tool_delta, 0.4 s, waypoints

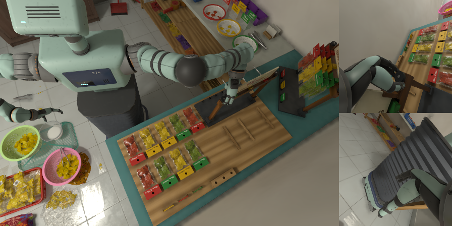R -693 1007 412, 0 100 -1, 77 1 63, 81, tips 13 -10 103, 18 89 104, 3 90 105. L 284 670 375, 0 100 0, 2 0 100, 25, tips 12 -20 104, 18 -60 106, 3 -56 105. Base. Camera 1749, 4 91 41, 100 -4 0

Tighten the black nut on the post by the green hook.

R500499500500500500500 L502501498500500399506t501503500i499498500m500495500 B500500500
